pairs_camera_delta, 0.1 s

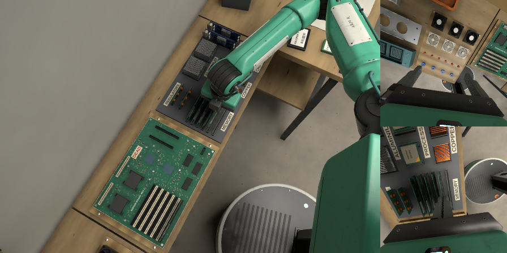R 91 -57 1016, 0 35 94, 88 45 -17, 2. L -169 447 642, 1 35 94, 27 -90 33, 110. Base. Camera 981, 0 -35 -94

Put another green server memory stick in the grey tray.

R: position x=+1 y=+2 z=+4 rotation rx=+0.7 ry=+0.1 rz=+0.0 grip=-2 | L: position x=+0 y=+0 z=+0 rotation rx=+0.0 ry=-0.1 rz=+0.0 | base forward=+0 left=+0 turn_left=+0.0
